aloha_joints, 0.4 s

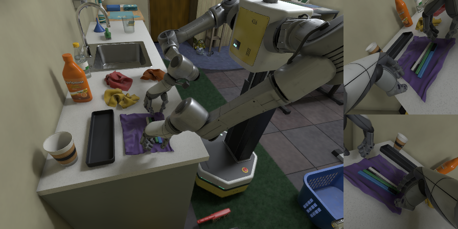R joints 68 14 -78 100 29 -92 97, 603 135 973, 2 3 -100, 100 1 2, 25, tips 15 30 134, 25 71 136, 6 71 135, -12 72 131. L joints 93 73 -133 103 14 -2 91, 645 328 970, 0 -4 -100, -86 51 -2, 26, tips 15 -30 134, 25 -72 135, 6 -71 135, -11 -72 131. Torso joints 793. Base. Camera 727 755 1505, -23 -72 -66, -96 28 3
[1.627, 1.281, -2.327, 1.799, 0.238, -0.036, 1.594, 0.25, 0.015, -0.030, 0.134, 0.025, -0.072, 0.135, 0.006, -0.071, 0.135, -0.011, -0.072, 0.131, 1.184, 0.251, -1.354, 1.740, 0.507, -1.600, 1.689, 0.24, 0.015, 0.030, 0.134, 0.025, 0.071, 0.136, 0.006, 0.071, 0.135, -0.012, 0.072, 0.131, 0.793, 0.000, 0.000, 0.000]

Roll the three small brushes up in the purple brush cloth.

[1.566, 1.331, -2.251, 1.982, 0.235, -0.364, 1.741, 0.24, 0.016, -0.030, 0.134, 0.025, -0.071, 0.135, 0.006, -0.071, 0.135, -0.011, -0.072, 0.131, 1.160, 0.297, -1.375, 1.814, 0.499, -1.606, 1.710, 0.24, 0.015, 0.030, 0.134, 0.025, 0.071, 0.136, 0.006, 0.071, 0.135, -0.012, 0.072, 0.132, 0.792, 0.000, 0.000, 0.000]
